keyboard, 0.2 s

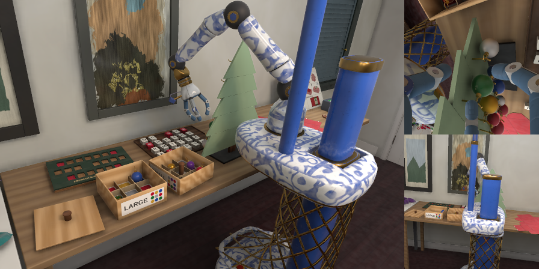R 17 480 1201, 44 88 -17, 7 16 98, 56, tips 0 -36 147, 31 18 147, -31 18 147. Base. Camera 707, 2 43 90, 100 -6 0

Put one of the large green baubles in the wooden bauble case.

> d23 r20 w47 k3 e2 l3
